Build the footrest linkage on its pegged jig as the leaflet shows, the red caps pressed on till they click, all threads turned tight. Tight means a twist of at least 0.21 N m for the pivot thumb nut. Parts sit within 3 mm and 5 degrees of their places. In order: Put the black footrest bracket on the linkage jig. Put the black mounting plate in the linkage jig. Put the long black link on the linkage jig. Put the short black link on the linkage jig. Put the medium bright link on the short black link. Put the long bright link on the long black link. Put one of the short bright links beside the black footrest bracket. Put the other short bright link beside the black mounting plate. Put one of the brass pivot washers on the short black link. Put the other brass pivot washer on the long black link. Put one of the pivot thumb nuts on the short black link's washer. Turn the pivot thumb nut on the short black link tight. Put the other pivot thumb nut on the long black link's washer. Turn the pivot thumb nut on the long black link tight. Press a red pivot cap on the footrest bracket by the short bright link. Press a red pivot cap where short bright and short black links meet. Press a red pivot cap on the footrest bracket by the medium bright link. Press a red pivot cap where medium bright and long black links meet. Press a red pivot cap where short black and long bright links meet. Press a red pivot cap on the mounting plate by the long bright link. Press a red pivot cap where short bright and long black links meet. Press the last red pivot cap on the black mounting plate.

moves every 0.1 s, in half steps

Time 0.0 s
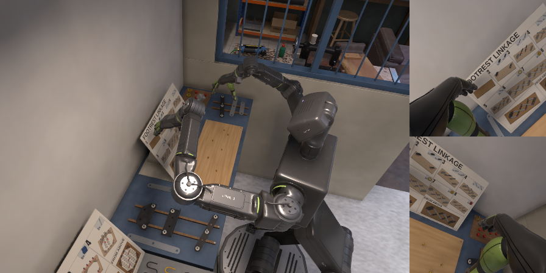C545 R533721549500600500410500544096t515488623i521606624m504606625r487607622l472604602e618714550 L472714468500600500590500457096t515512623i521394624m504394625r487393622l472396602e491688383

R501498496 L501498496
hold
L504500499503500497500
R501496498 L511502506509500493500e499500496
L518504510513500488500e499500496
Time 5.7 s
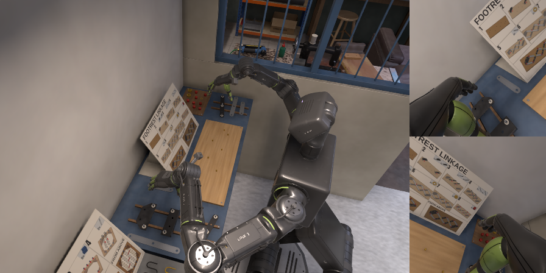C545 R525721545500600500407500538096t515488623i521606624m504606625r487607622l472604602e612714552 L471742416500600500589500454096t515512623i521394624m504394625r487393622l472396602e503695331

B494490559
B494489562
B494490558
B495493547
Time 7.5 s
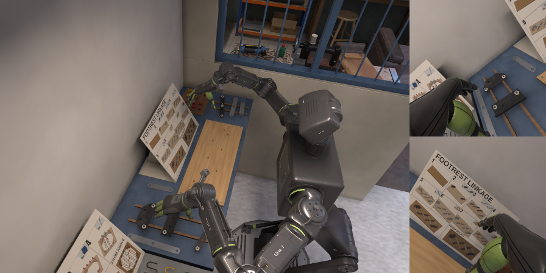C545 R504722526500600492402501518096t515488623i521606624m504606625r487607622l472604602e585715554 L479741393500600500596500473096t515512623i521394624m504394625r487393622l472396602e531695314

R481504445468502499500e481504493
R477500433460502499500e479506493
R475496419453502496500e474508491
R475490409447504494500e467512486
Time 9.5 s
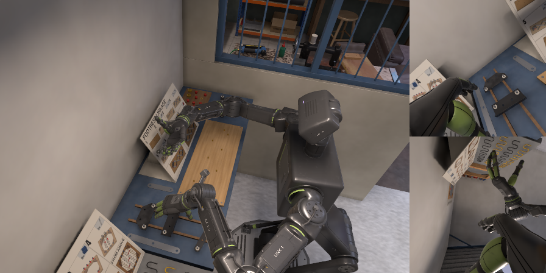C545 R462677431443433452518546413096t515488623i521606624m504606625r487607622l472604602e541719522 L479741393500600500596500473096t515512623i521394624m504394625r487393622l472396602e531695314

R438514434435500388500
R447514445445508402500
R458522456455514412500
R468532463460520416500
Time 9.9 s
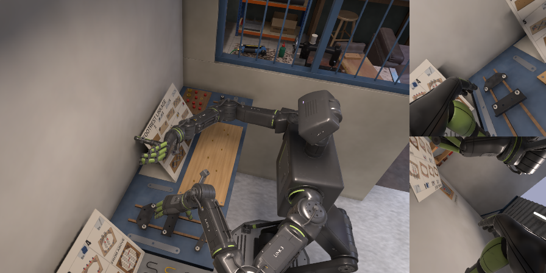C545 R448683419405477477527485405096t515488623i521606624m504606625r487607622l472604602e533713510 L479742392500600500596500473096t515512623i521394624m504394625r487393622l472396602e531695314

R478544467465522420500
R487554470468526423500e482456460
R492558480467532425500e484460461
R493558495463538425500e489464460 Le500496500
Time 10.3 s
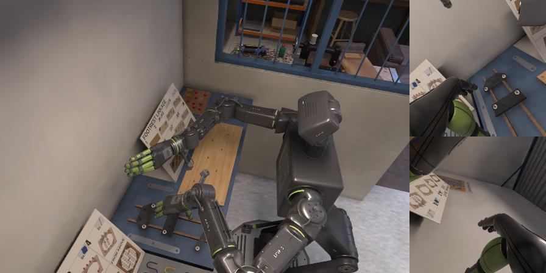C545 R444697413405531495490454412096t515488623i521606624m504606625r487607622l472604602e529705502 L479742392500600500596500473096t515512623i521394624m504394625r487393622l472396602e531695314

R494556511458544426500e492464463
R498556518458548428500e492470463
R509550518459550435500e494472464
R517542517464552441500e496472465
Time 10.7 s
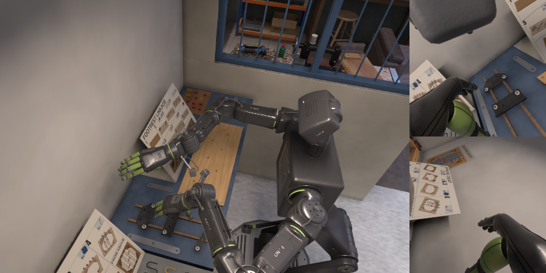C545 R444711416434575505437449441096t515488623i521606624m504606625r487607622l472604602e528698494 L479741393500600500596500473096t515512623i521394624m504394625r487393622l472396602e531694314

R526546516469552444500e497478465
R531534513472550452500e497480467
R536532513477548458500e498482470
R538526513481546464500e498482470
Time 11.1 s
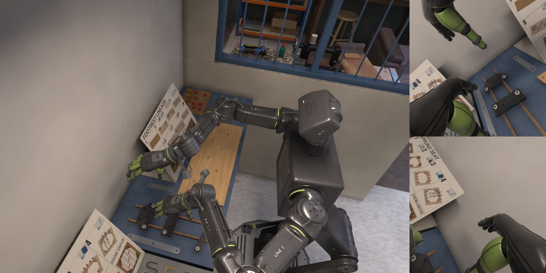C545 R451721418468595504407469481096t515488623i521606624m504606625r487607622l472604602e527694488 L479741393500600500596500473096t515512623i521394624m504394625r487393622l472396602e531694314

R538520513486544468500e500482470
R537514511490538473500e500484475
R533510507493534476500e502490477
R531508509494528481500e500488481
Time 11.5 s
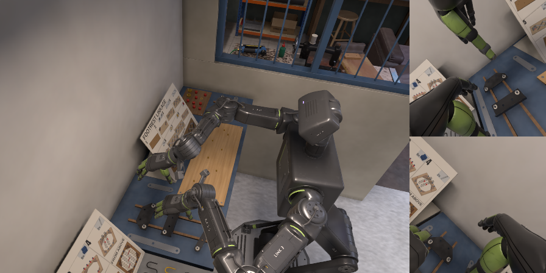C545 R460725420490599502401489511096t515488623i521606624m504606625r487607622l472604602e527691483 L479741393500600500596500473096t515512623i521394624m504394625r487393622l472396602e531694314

R525506507495524483500
R521504507498518489500
R518500504499512491500
R512498502499508496500
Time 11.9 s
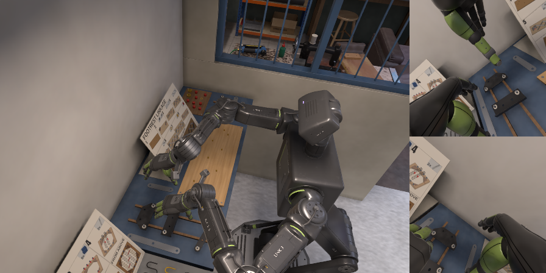C545 R464727421499600500403499525096t515488623i521606624m504606625r487607622l472604602e527690481 L479742393500600500596500473096t515512623i521394624m504394625r487393622l472396602e531695314

R506498502
hold
hold
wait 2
R505496504
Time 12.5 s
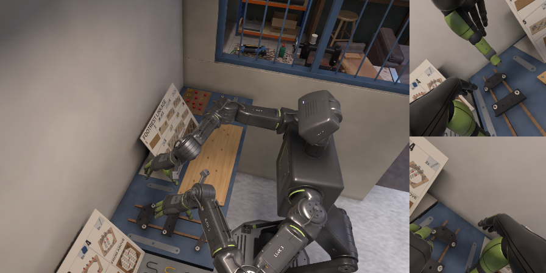C545 R465727421500600500404500527096t515488623i521606624m504606625r487607622l472604602e527690480 L479742393500600500596500473096t515512623i521394624m504394625r487393622l472396602e531695314

hold
hold
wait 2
Ri501500500r500495501
Rm501500500r500472499l501485506
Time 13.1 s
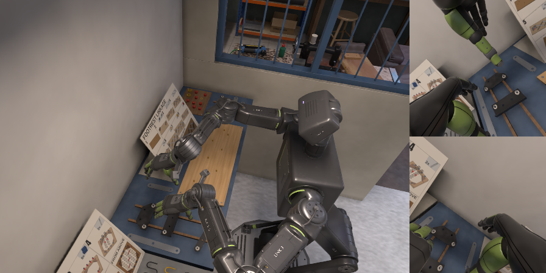C545 R465727421500600500404500527096t515488623i522606624m504606625r488603622l472604602e527690481 L479742393500600500596500473096t515512623i521394624m504394625r487393622l472396602e531695314

Ri502500500m502500500r501440477l505454502
Rr502442452l507437477
Rr505467448l506454454
Rr503493469l504482458
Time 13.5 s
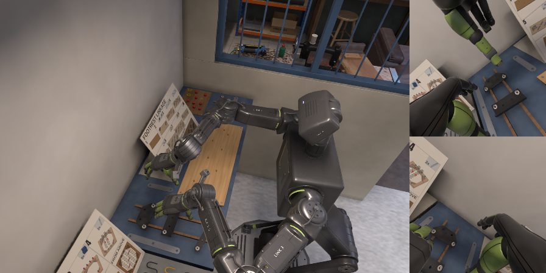C545 R465727421500600500404500527096t515488623i523606624m506606625r490540572l478538572e527690481 L479742393500600500596500473096t515512623i521394624m504394625r487393622l472396602e531695314

Rr500499492
Rr500500498l501500496
Rr499500498l500501498
Rl500501498 Li501500500r500505501
Lm501500500r500528499l501515506
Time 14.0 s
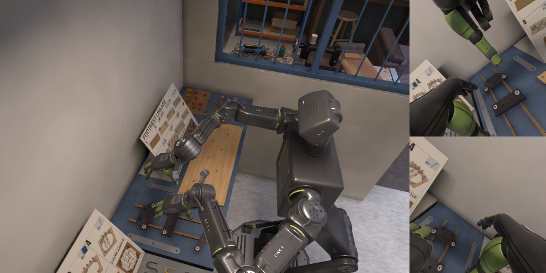C545 R465727421500600500404500527096t515488623i523606624m506606625r490540567l478539560e527690481 L479742393500600500596500473096t515512623i522394624m504394625r487397622l472396602e531695314

Li502500500m502500500r501560477l505546502
Lr502558452l507563477
Lr505533448l506546454
Lr503507469l504518458
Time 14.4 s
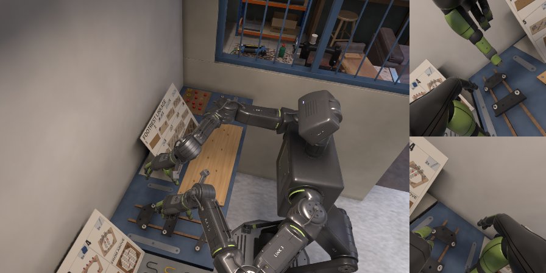C545 R465727421500600500404500527096t515488623i523606624m506606625r490540567l478539560e527690481 L479742393500600500596500473096t515512623i523394624m506394625r490460572l478462572e531695314

Lr500500490
Lr500500497l501500496
R505504498t500509501i501487501m500490500 L504502495t500491501i501513501m500510500l500499498
R512522489502500505500t500512501i501485501m500488500 L510510476t500488501i501515501m500512500l500499498
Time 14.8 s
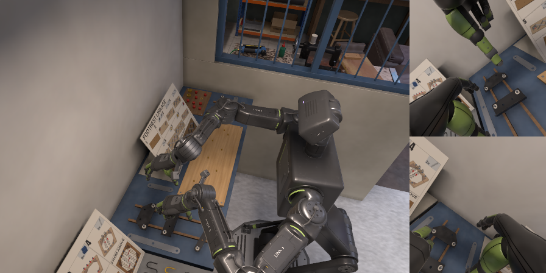C545 R465728421499600500404499527091t515493624i524597626m506601625r490540567l478539560e527690481 L479742392500600500596500473091t515507624i524403626m506399625r490460567l479461561e531695314

R522546480502500511500t500513501i500487500m500488500e497518497 L518522455t500487501i500513500m500512500
R529566472503500516500t500512500i500489500m500488500e496528494 L524532437t500495500i500504500m500505500
R533578467504500518500t500513500i500488500m500488500e495538485 L527538425t500494500i500502500m500505500
R534584463506500519500t500512500i500488500m500488500e496544475 L528540421t500498500m500501500
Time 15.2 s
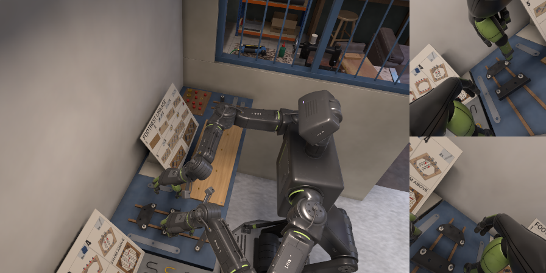C545 R471743414487599504405487527060t515509624i524581625m506585625r490540567l478539560e526695479 L484750377500600500596500473072t515497624i524411625m506409625r490460566l479461560e542699304

R533584465504500518500t500512500i500488500m500488500e495566471 L528542421t500493500i500504500m500503500r500500499l500500499
R533584465504498518500t500510500i500488500m500488500e501594468 L529542423t500498500i500501500m500501500l501500500
R532578469504498518500t500509500i500488500m501488500e507602468 L525538428t500491500i500504500m500505500r500500498l500500499
R528572474503500516500t500509500m501488500e512592470 L523534436t500501500i500499500m500502500r499500500l500500501
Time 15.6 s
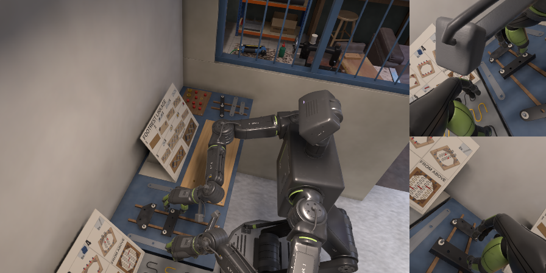C545 R476760407474596507407474525032t515521624i524567626m506570626r490540567l478539560e527713473 L489759360500600500596500473063t515491624i524414625m506412625r490460565l479461559e559703296

R522560480504500514500t500510500i500494500m500493500e516580474 L521526446
R513546488503500510500t500509500i500496500m500494500e517564483 L516518459r500500501
R508532496502500507500t500504500e513544488 L511512474
Rm500499500e506520494 L504506489
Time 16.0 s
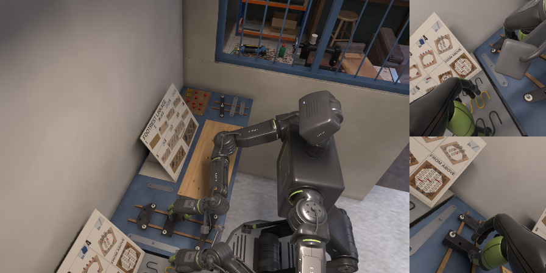C545 R479770404468594509409467525017t515530625i524562626m507563626r490540567l478539560e530727470 L492763352500600500596500473067t515494624i524412625m506412625r490460566l478461560e569705293

Rt500506498i499497499m500496498r500501498l500500499
Rt500502500i500501500m500499500r500500499l501500500
R502498501i500501500
Rr500500501
hold
R502498501 L503496503
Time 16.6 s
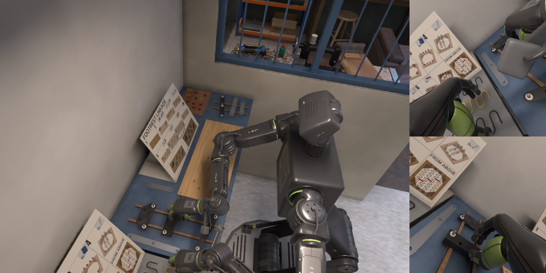C545 R478770404468594509409467525015t515532625i524562625m507562625r490540566l479539560e530727470 L492763352500600500596500473067t515494624i524412625m506412625r490460566l478461560e569705293

L502496505
hold
hold
hold
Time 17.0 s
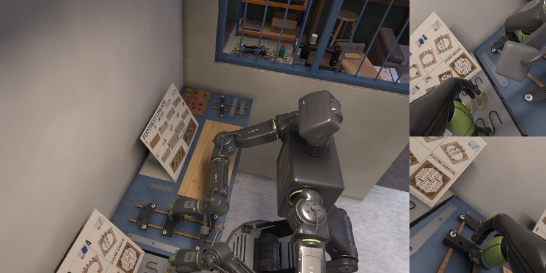C545 R478770404468594509409467525015t515532625i524562625m507562625r490540566l479539560e530727469 L492763353500600500596500473067t515494624i524412625m506412625r490460566l478461560e569705293

R501518503500502500500e508524494
R499536504e515542493
R501538504500502500500
R501524504
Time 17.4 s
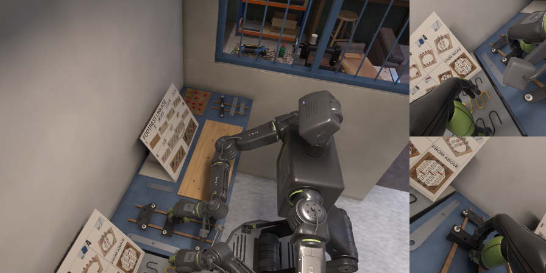C545 R478777405469594510409467526015t515532625i524562625m507562626r490540566l479539560e532733469 L492763353500600500596500473067t515494624i524412625m506412625r490460566l478461560e569705293

R501512503
hold
hold
R504498501
Rt500506500i500495500m500494500
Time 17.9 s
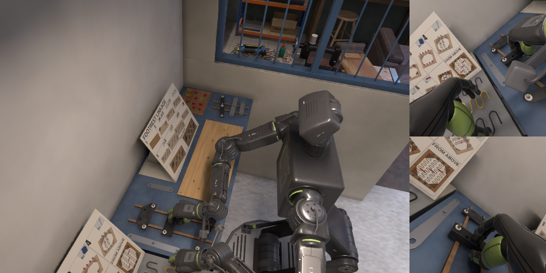C545 R478778405468594509409467526015t515532625i524562625m507562626r490540566l479539560e532734469 L492763353500600500596500473067t515494624i524412625m506412625r490460566l478461560e569705293

hold
Rt500506500i500495500m500494500
Rt500505500i500495500m500494500
Rt500505500i500495500m500494500
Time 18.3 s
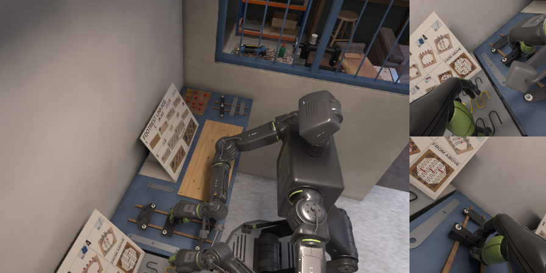C545 R478778405468594509409467526003t515538625i524556626m507555626r490540566l479539560e532734469 L492763353500600500596500473067t515494624i524412625m506412625r490460566l478461560e569705293

Rt500502500i500494500m500499499
R502498501t500506498i499498499m499496498r500500499
Rt501512495i498496497m499494496r500500497l500500498
Rt502518493i498493496m499491495
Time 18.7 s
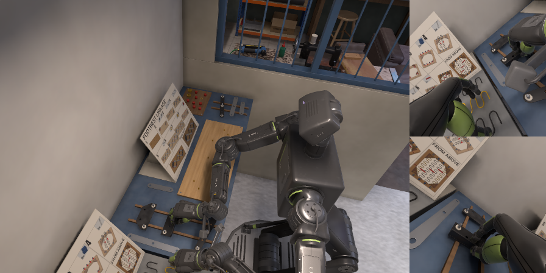C545 R478778405469594509409467526000t515540625i524554626m506554626r490540565l479539559e532734469 L492763353500600500596500473067t515494624i524412625m506412625r490460566l478461560e569705293

Rm499491495r500500497l500500497
Rr500500497 L501498504
Rr500500497l501501498 L486498523
Rr500500497l501501498 L467498546
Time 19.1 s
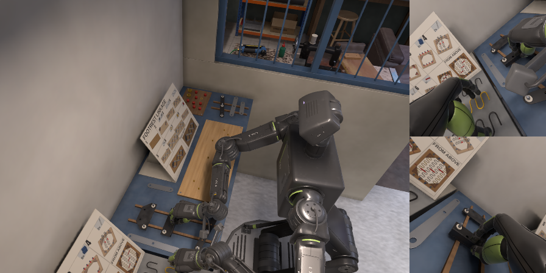C545 R478778405469594510409467526000t515541624i524554625m506554626r490540562l479540556e532734469 L491763354500600500596500473067t515494624i524412625m506412625r490460566l478461560e566705293

Rr500500497l501501498 L448498569
R501496503l500500498 L439498584
R501486503i498492497r500501497l500500498 L435498589
R503470503 L435496589
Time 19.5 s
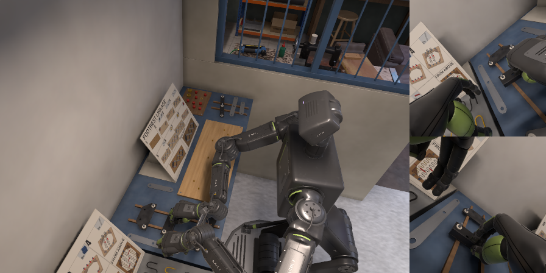C545 R478777405469594509409467526000t515541624i524554625m506554626r490540558l479540553e532734469 L478763371501600500596499473067t515494624i524412625m506412625r490460566l478461560e545704302

R509448512499492502500l500501498 L435498588
R512436521499488502500 L435498589e415498574
R509454518500490500500r500501499 L434496591e422498578
R504480506 L435496589e430500584
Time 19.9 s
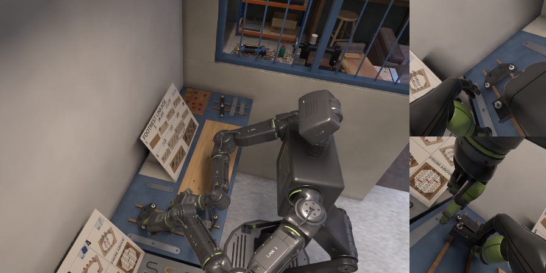C545 R479767408467594507408467521000t515541624i524554625m506554626r490541557l478541551e530730475 L463763390501600500596499473067t515494624i524412625m506412625r490460566l478461560e526703319

L433500587e435504588
Rr499501499 L434500585e445504591
L443506578e454506588
L452514566
